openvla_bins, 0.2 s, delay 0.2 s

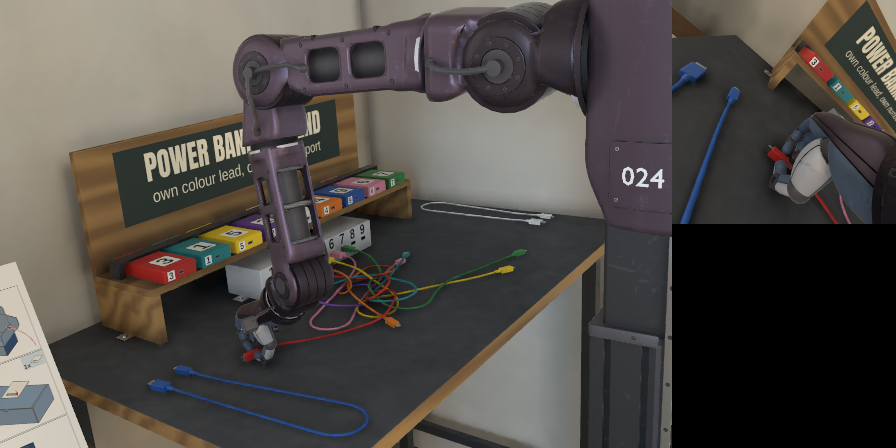R -119 195 1068, -4 90 44, -61 -37 70, 4, tips 15 28 91, 15 52 92, 5 36 62, -8 34 56, -18 33 51. Base. Camera 1322, -9 -95 -29

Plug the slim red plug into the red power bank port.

129 129 128 128 128 128 12 128 128 128 128 128 128 128 128 128 128 128 128 128 128 128 128 128 128
